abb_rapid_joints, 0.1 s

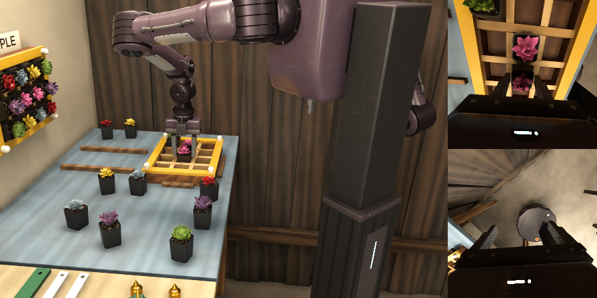R joints -29 6 10 141 24 -114 41, 276 -304 972, 0 0 -100, -93 -36 0, 110. L joints 79 35 -110 90 -63 -9 -76, 462 167 865, 0 -1 -100, -65 -76 0, 51. Torso joints 832. Base. Camera -611 787 1411, 74 -54 -40, -58 -81 2
T_ROB_R: MoveAbsJ [-29.4,5.8,9.7,140.6,24.4,-113.8,40.6], vmax, fine, tool0;
T_ROB_R: g_MoveTo 110.0;
T_ROB_L: MoveAbsJ [79.0,35.2,-110.0,90.0,-63.3,-8.8,-76.5], vmax, fine, tool0;
T_ROB_L: g_MoveTo 51.3;
Set_torso [832.0];
Set_base [0.0,0.0,0.0];

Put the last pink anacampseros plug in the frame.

T_ROB_L: MoveAbsJ [79.0,35.2,-110.1,90.0,-63.2,-9.0,-76.4], vmax, fine, tool0;
T_ROB_L: g_MoveTo 60.3;
Set_base [-0.1,0.0,0.0];
